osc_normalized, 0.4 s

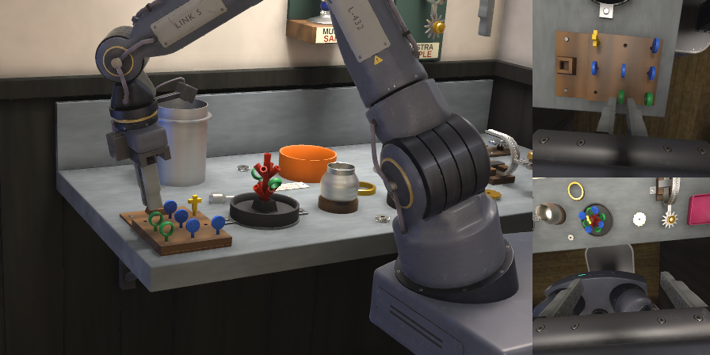R 307 -132 327, 0 0 -100, 0 -100 0, 110. L 392 458 68, 0 -20 -98, -100 -1 0, 14. Base. Camera -792 911 499, 84 -46 -29, -46 -88 6

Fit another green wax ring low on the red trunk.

[0.000, 0.000, 0.000, 0.000, 0.000, 0.000, -1.00, 0.001, -0.022, -0.093, -0.002, 0.003, 0.000, 1.00, 0.000, 0.000, 0.000]
